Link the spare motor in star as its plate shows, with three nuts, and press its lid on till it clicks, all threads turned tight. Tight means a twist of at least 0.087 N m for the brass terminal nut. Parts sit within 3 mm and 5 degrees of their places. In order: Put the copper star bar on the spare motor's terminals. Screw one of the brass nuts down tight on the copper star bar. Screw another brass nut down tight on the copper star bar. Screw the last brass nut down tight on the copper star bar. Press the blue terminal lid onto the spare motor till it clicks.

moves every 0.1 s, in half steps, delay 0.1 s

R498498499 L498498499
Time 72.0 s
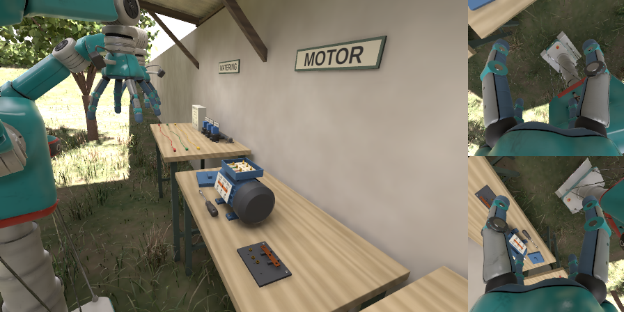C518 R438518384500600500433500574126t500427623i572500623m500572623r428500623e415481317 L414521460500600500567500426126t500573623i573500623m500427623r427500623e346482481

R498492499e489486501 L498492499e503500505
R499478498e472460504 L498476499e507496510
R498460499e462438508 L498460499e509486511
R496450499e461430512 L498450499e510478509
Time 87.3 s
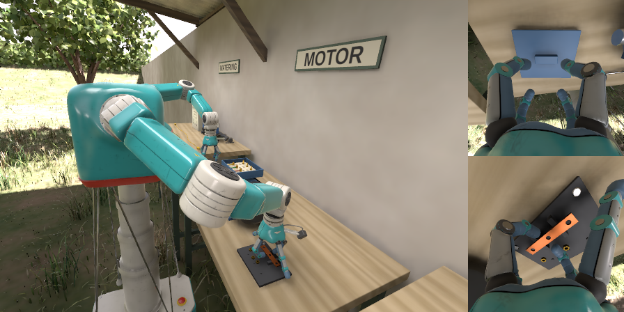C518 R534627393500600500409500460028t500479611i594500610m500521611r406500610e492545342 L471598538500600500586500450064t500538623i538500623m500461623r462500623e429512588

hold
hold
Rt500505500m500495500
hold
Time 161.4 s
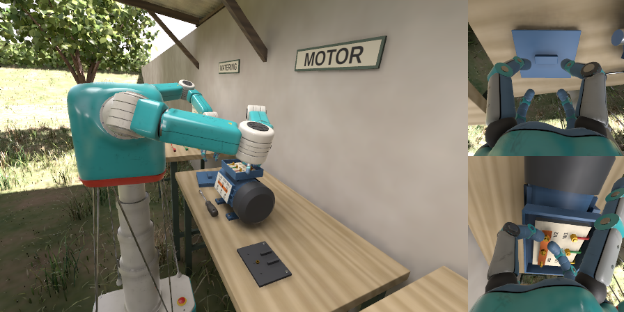C518 R522579465500600500400500492013t500487611i598500607m500513611r402500607e514533394 L471598538500600500586500450064t500538623i538500623m500461623r462500623e429512588

R498498500500388500500
R498496500500388500500i499500501
R498496500502388500500
R498498500502388500500
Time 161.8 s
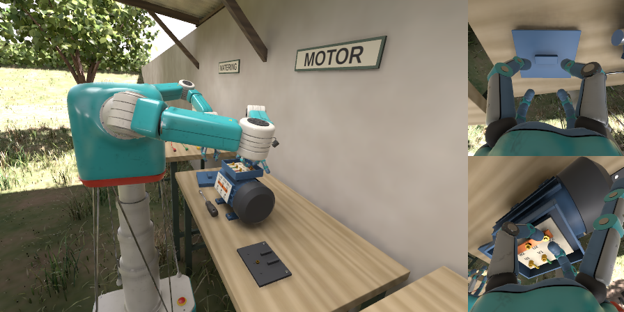C518 R522579465500600500432500427013t500486611i597500608m500513611r403500608e514531394 L471598538500600500586500450064t500538623i538500623m500461623r462500623e429512588

R498498498500388500500
R498496498500388498500
R498496500500388498500
R498498500500388500500
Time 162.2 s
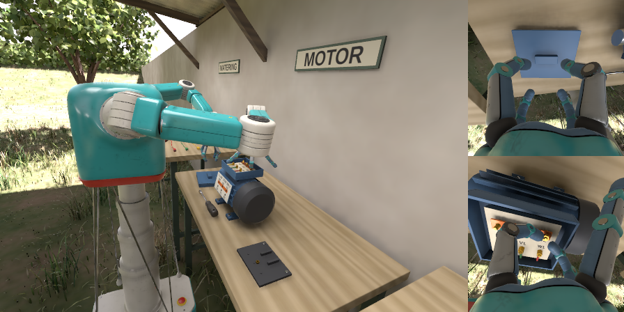C518 R522579465500600500510500400013t500486611i596500608m500513611r403500608e514529394 L471598538500600500586500450064t500538623i538500623m500461623r462500623e429512588

R498498500500386500500
R498496500500386500500
R498496500500388500500
R498498500502388500500
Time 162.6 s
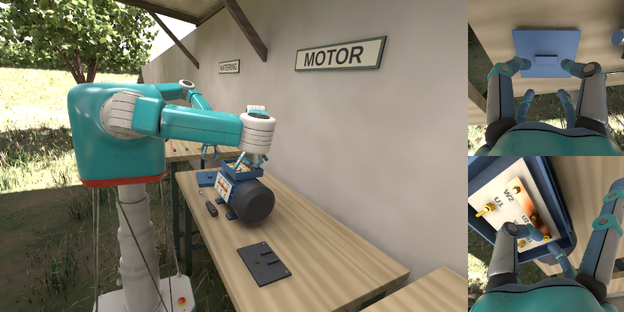C518 R522579465500600499587500451013t500486611i596500608m500513611r403500608e515527394 L471598538500600500586500450064t500538623i538500623m500461623r462500623e429512588

R498498500502388500500
R498498498500388498500
R498496498500388498500
R498498500500388500500
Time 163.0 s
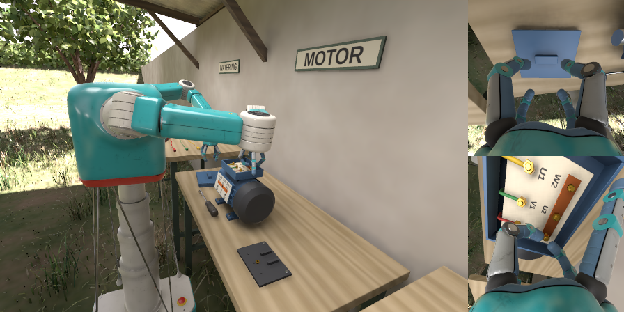C518 R522579465501600500597499522013t500486611i596500608m500513611r403500608e515526393 L471598538500600500586500450064t500538623i538500623m500461623r462500623e429512588

R500500500500388500500
R500502500500388500500
R498504500500396500500
R498502500500434500500
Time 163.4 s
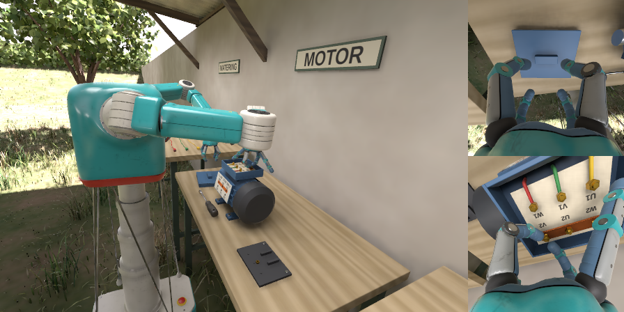C518 R522580465500600500549500587013t500486611i596500608m500513611r403500608e515526393 L471598538500600500586500450064t500538623i538500623m500461623r462500623e429512588

R498498500500476498500
hold
R498498498500500500500
hold
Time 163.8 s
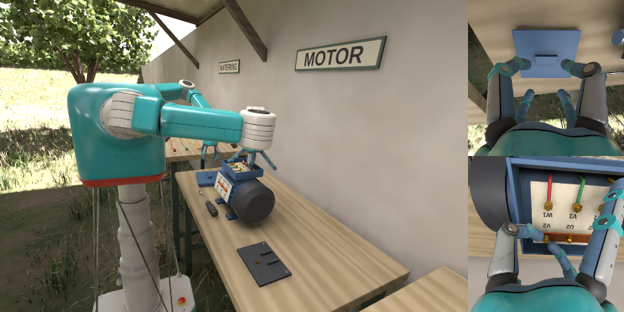C518 R522581465500600500530500595013t500486611i596500608m500513611r403500608e515526393 L471598538500600500586500450064t500538623i538500623m500461623r462500623e429512588

hold
Rt500504500m500496500
hold
Rt500504500m500495500
Rt500504500m500499500
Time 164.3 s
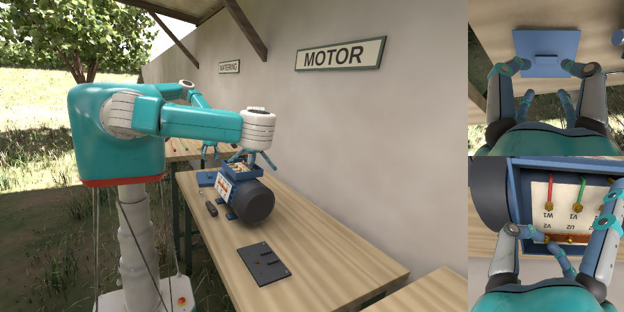C518 R522581465500600500531500595008t500489611i596500608m500511611r403500608e515526393 L471598538500600500586500450064t500538623i538500623m500461623r462500623e429512588

Rt500504501m500501500
Rt500506496i499500501m500490493r501500501
Rt500511489i496500503m500480483r504500503
Rt500515483i494500505m500474474r506500505
Rt500515484
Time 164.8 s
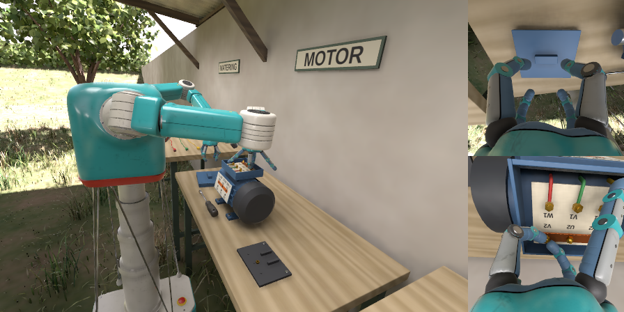C518 R522581465500600500531500595005t500492611i594500610m500510611r406500610e515526393 L471598538500600500586500450064t500538623i538500623m500461623r462500623e429512588

Rt500517484i495500504m500474475r505500504
Ri495500504r505500504
Ri494500504r505500504
Ri494500504r506500504
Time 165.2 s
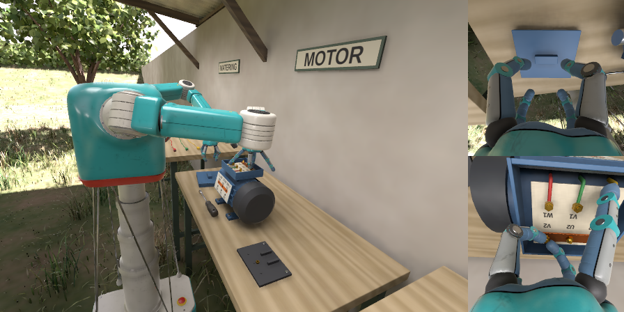C518 R522581465500600500531500595005t500492611i589500615m500510611r411500615e515526393 L471598538500600500586500450064t500538623i538500623m500461623r462500623e429512588

Ri506500495r494500495
R498498500i510500492r493500494
Rr491500493
Ri508500492r492500492
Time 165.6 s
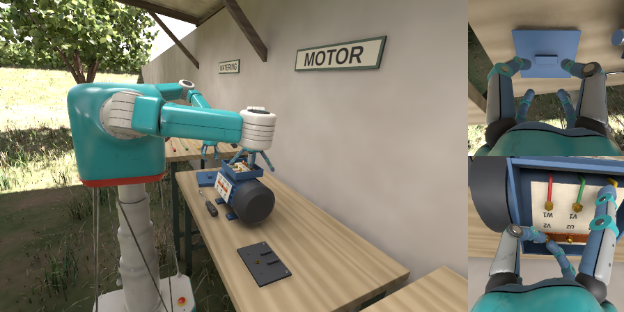C518 R522581465500600500531500595005t500491611i592500612m500510611r409500613e515526393 L471598538500600500586500450064t500538623i538500623m500461623r462500623e429512588

Ri505500495
Rr496500496
hold
hold
hold
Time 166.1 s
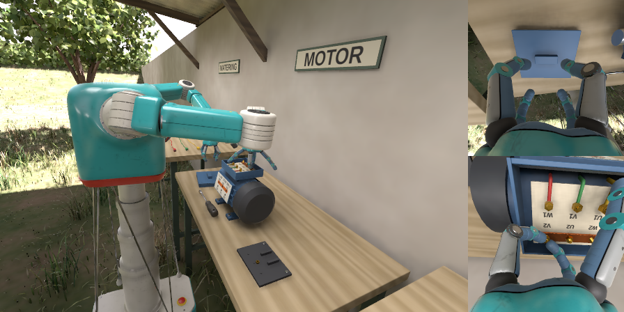C518 R522581465500600500531500595005t500491611i597500608m500510611r403500607e515526393 L471598538500600500586500450064t500538623i538500623m500461623r462500623e429512588

hold
R498498500500548500500
R498496500500598500500
R498496500500614500500
R498496500500614500500
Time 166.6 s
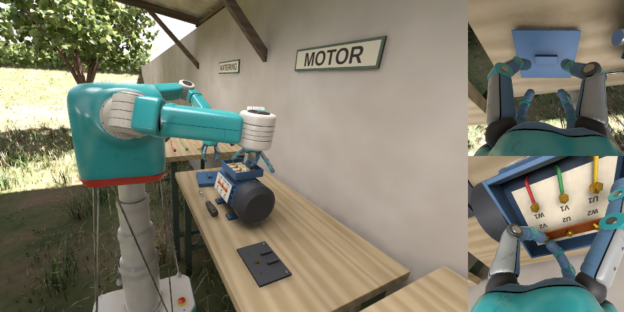C518 R522580465500600500584500555005t500491611i597500608m500510611r402500607e515526393 L471598538500600500586500450064t500538623i538500623m500461623r462500623e429512588

R498496500500616500500
R498496500500616500500
R498496500500616500500e498514498
R498496500500616500500
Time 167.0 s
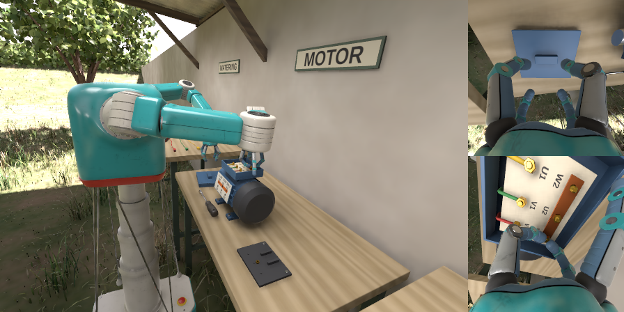C518 R522580465500600500596500471004t500491611i597500608m500509611r402500607e514528394 L471598538500600500586500450064t500538623i538500623m500461623r462500623e429512588

R498498500500616500500
R498498500500616500500
R500496500500616500500
R500496498500616500500
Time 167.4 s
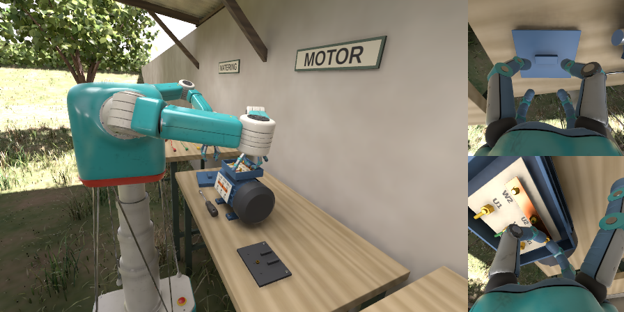C518 R522581465500600499549500413004t500491611i597500608m500509611r402500607e514530394 L471598538500600500586500450064t500538623i538500623m500461623r462500623e429512588

R500498498500616500500
R500498498500616500500
R500498498500616500500
R500498498500616500500
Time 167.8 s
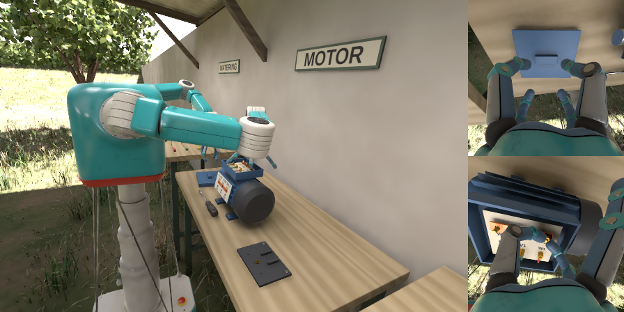C518 R522581465500600500465500406004t500491611i597500608m500509611r402500607e514531394 L471598538500600500586500450064t500538623i538500623m500461623r462500623e429512588

R500498498500616500500
R498498498500616500500
R498498498500616500500
R498498498500616502500
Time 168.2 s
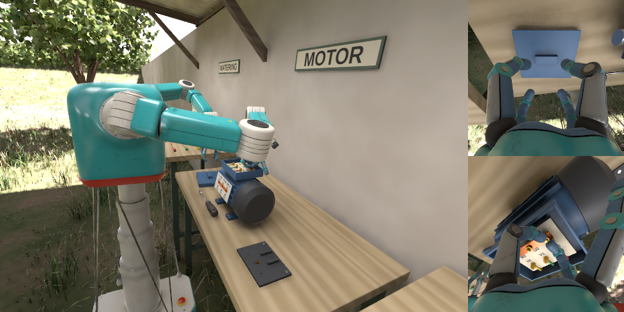C518 R522581465500600500403500477004t500491611i597500608m500509611r402500607e514533394 L471598538500600500586500450064t500538623i538500623m500461623r462500623e429512588

R498498498500616502500
R498498498500614500500
R498498498500602500500
R498498498500586502500
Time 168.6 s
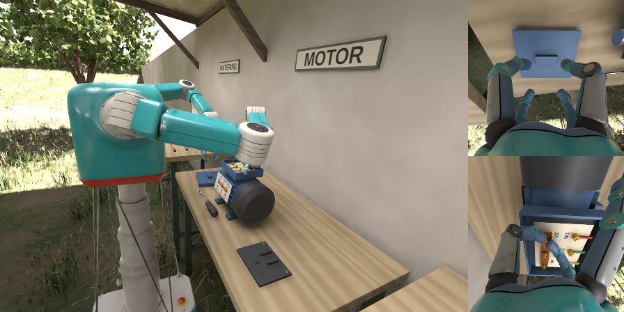C518 R522581465500600501412500547004t500491611i597500608m500509611r402500607e513536394 L471598538500600500586500450064t500538623i538500623m500461623r462500623e429512588

R498496498500562502500
R498496498500540500500
R498496498500520500500
hold
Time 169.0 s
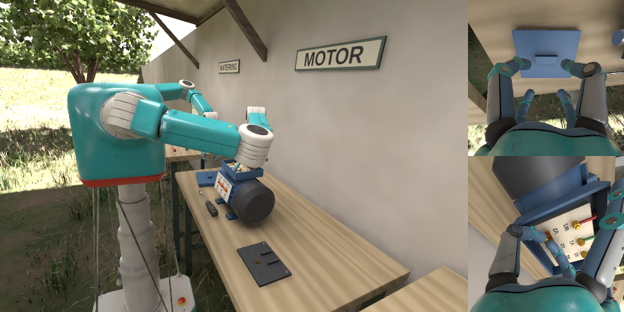C518 R522581465499600501433499574004t500491611i597500608m500509612r402500607e513537394 L471598538500600500586500450064t500538623i538500623m500461623r462500623e429512588

hold
Rt500514488i501500499m500479482
R498494498500498498500t500505497m500492495
R498492498500484498500t500499500i501500500m500501500
R498490498500462500500t500497500i501500500m500502500
R498492500500430500500t500496500i499500500m500504500
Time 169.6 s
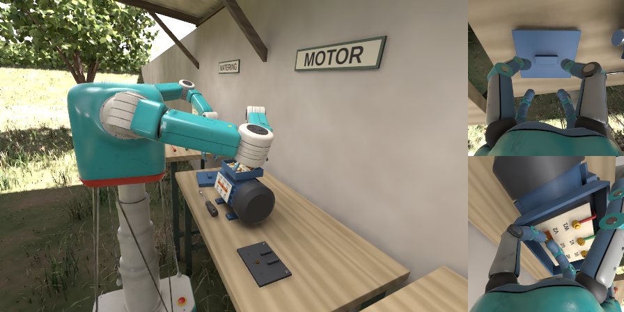C518 R522580465500600500423500564006t500491611i598500607m500510612r402500607e513536394 L471598538500600500586500450064t500538623i538500623m500461623r462500623e429512588

R498494500500404500500t500495500m500504500
R498496500500392500500i499500500r500500501e502494502
R498498500500388498500i501500500r501500501
R498498500500388498500i500500501m500501499
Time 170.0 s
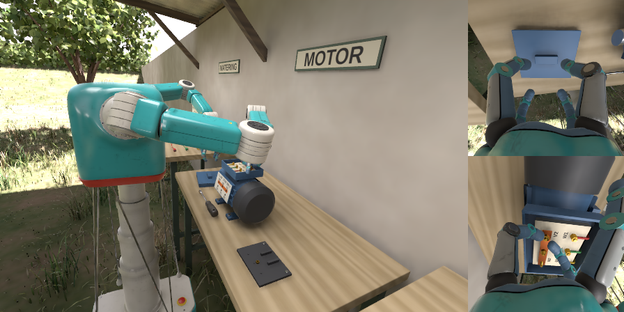C518 R522580465499600500400499503014t500486611i595500609m500514612r402500607e514534394 L471598538500600500586500450064t500538623i538500623m500461623r462500623e429512588

R498496500500386500500i500500501m500500499
R498496500500386500500i499500501
R498496500502388500500
R498498500502388500500r500500501
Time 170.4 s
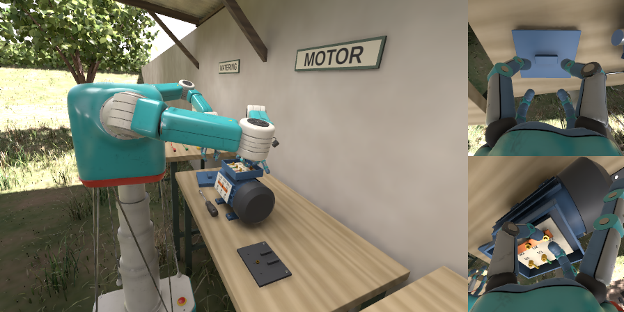C518 R522579465500600500432499426014t500486611i596500609m500514611r404500608e514531394 L471598538500600500586500450064t500538623i538500623m500461623r462500623e429512588

R498498498500388498500i501500499
R498496500500388498500
R498496500500388500500
R498498500500388500500
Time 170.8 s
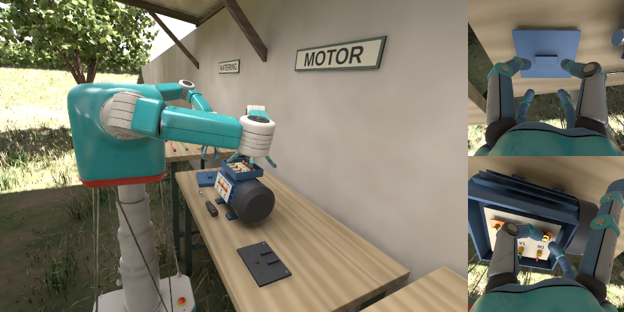C518 R522579465500600500510500400014t500486611i595500610m500514611r403500608e514529394 L471598538500600500586500450064t500538623i538500623m500461623r462500623e429512588

R498498500500388500500
R498496500500388500500
R498496500500388500500
R498498500502388500500
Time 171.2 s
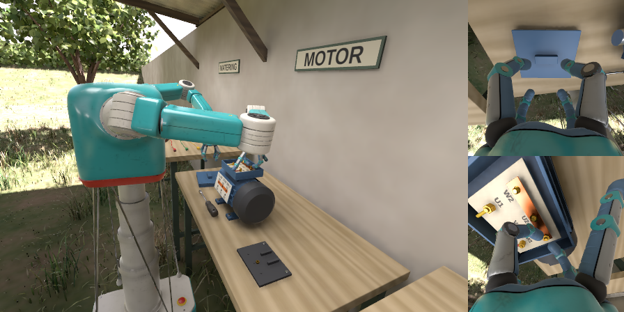C518 R522579465500600499581500441014t500486611i595500610m500514611r404500608e515528394 L471598538500600500586500450064t500538623i538500623m500461623r462500623e429512588

R498498498502386500500
R498498498500388498500
R498496500500388498500
R498498500500388500500
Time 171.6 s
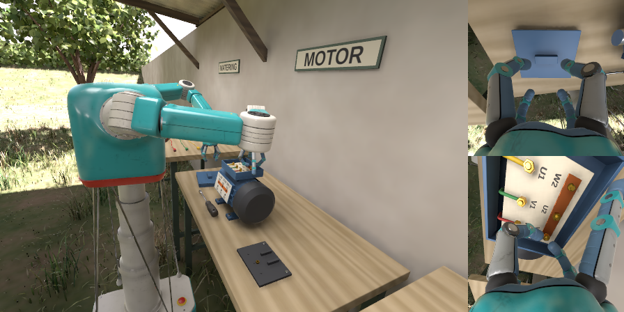C518 R522580465500600500598500522014t500486611i595500610m500514611r404500608e515527393 L471598538500600500586500450064t500538623i538500623m500461623r462500623e429512588

R500500500500388500500
R500502500500388500500
R498504500500396500500
R498502500500434500500
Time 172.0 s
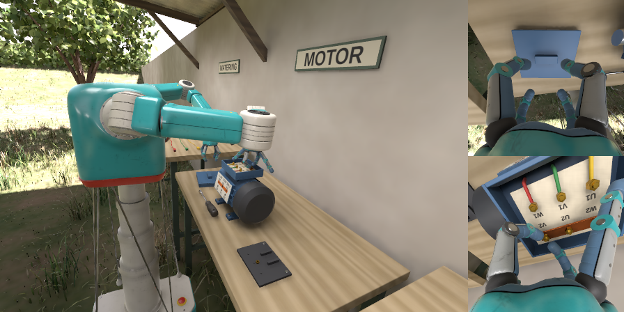C518 R522580465500600500549500587014t500486611i595500610m500514611r404500608e515526393 L471598538500600500586500450064t500538623i538500623m500461623r462500623e429512588

R498498498500476500500
hold
hold
Rt500504500m500496500
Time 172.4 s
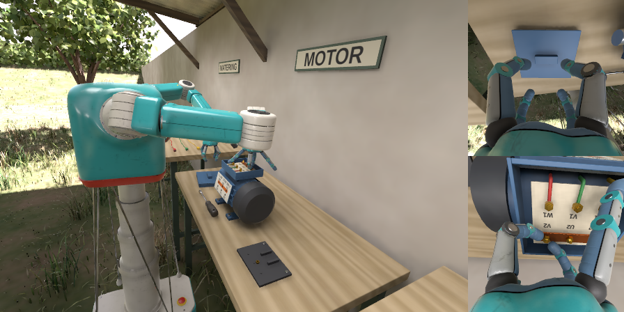C518 R522581465500600500531500595014t500486611i595500610m500514611r404500608e515526393 L471598538500600500586500450064t500538623i538500623m500461623r462500623e429512588

R498498500t500505500m500495500
Rt500505500m500495500
Rt500505500m500495500
Rt500501499i501500499m500499499
Rt500507494i499500500m500489491r502500502
Rt500513488i497500502m500480481r505500504
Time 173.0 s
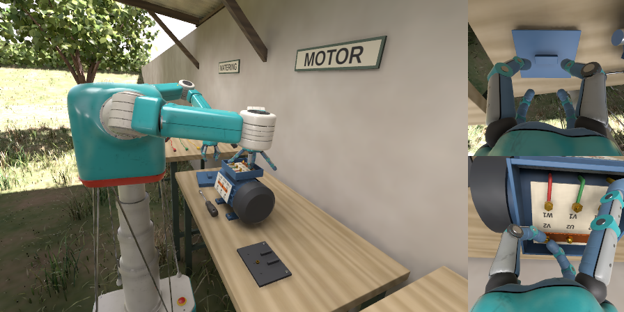C518 R522581465500600500531500595005t500491611i594500610m500510611r404500609e515526393 L471598538500600500586500450064t500538623i538500623m500461623r462500623e429512588

Rt500515486i496500504m500478478
Ri496500503m500477478r505500504
Rt500516486i497500502m500476477r505500504
Ri497500502m500475476r505500504
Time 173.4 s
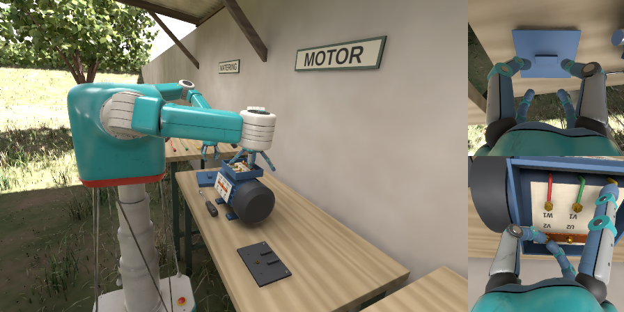C518 R522581465500600500531500595005t500491611i588500615m500510611r409500613e515526393 L471598538500600500586500450064t500538623i538500623m500461623r462500623e429512588

Rt500517485i495500503m500475475r506500504
Rt500517484i495500503m500474474r506500504
Ri507500494r493500494
Ri511500491r489500491
Ri512500490
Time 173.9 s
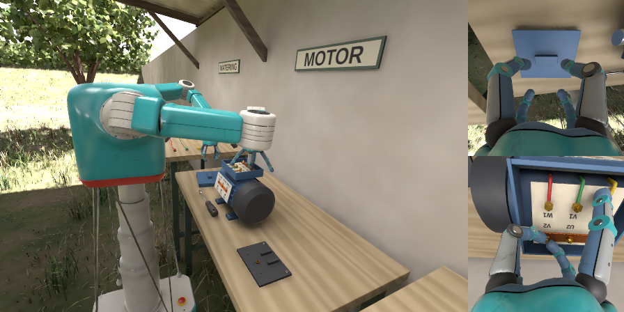C518 R522581465500600500531500595005t500492611i590500614m500510611r410500613e515526393 L471598538500600500586500450064t500538623i538500623m500461623r462500623e429512588

Ri509500493r492500493
hold
hold
hold
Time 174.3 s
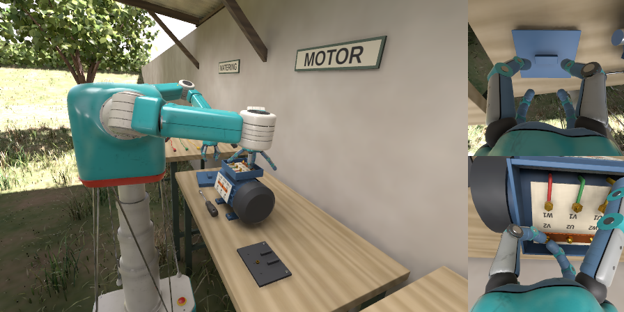C518 R522581465500600500531500595005t500492611i599500606m500510611r402500607e515526393 L471598538500600500586500450064t500538623i538500623m500461623r462500623e429512588

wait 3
R498498500500548500500
R498498500500596500500
R498498500500614500500
R498498500500616500500e498516498
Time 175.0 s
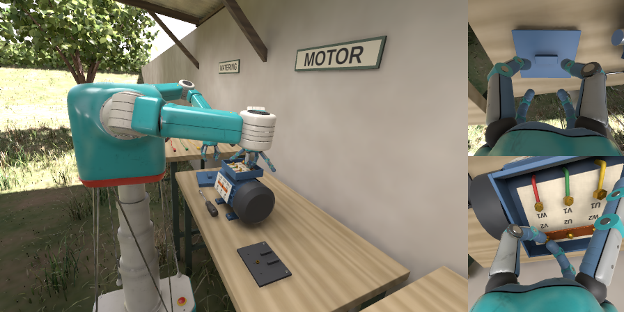C518 R522581465500600500570500571005t500492611i599500606m500510611r402500606e515527393 L471598538500600500586500450064t500538623i538500623m500461623r462500623e429512588

R498498500500616500500
R498498500500616500500
R498498500500616500500
R498498500500614500500
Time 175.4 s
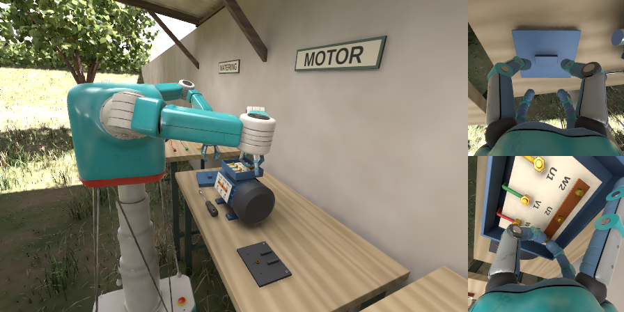C518 R522581465500600500598500481005t500492611i599500606m500510611r402500606e514529393 L471598538500600500586500450064t500538623i538500623m500461623r462500623e429512588

R498498500500614500500
R498498500500616500500
R498498500500616500500
R498498498500616502500
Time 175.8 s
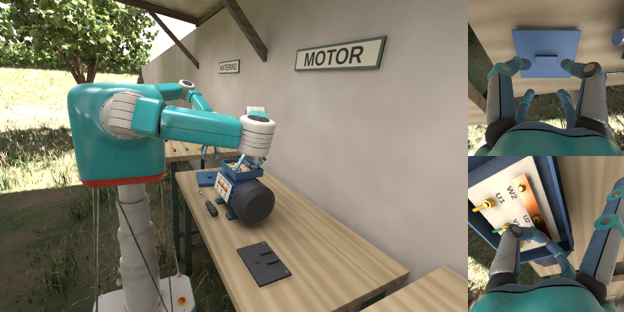C518 R522581465500600500558500419005t500492611i599500606m500510611r402500606e514530394 L471598538500600500586500450064t500538623i538500623m500461623r462500623e429512588

R498498498500616502500
R498498498500616500500
R498498498500616500500
R498498498500616500500
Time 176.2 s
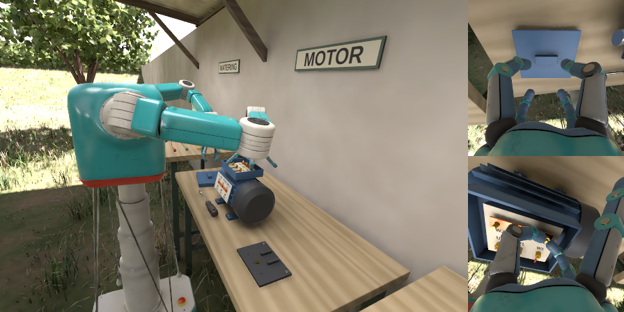C518 R522581465500600500475500403004t500491611i599500606m500510611r402500606e514532394 L471598538500600500586500450064t500538623i538500623m500461623r462500623e429512588

R498498498498616500500
R498498498498616502500
R498498498500616502500
R498498498500616500500
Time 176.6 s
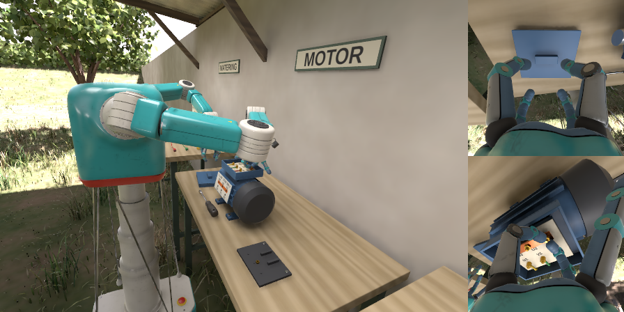C518 R522581465499600500410499457004t500491611i599500606m500510612r402500606e514534394 L471598538500600500586500450064t500538623i538500623m500461623r462500623e429512588

R498498498500616500500
R498498500500614500500
R498498500500602500500e497516504
R498498500500586500500
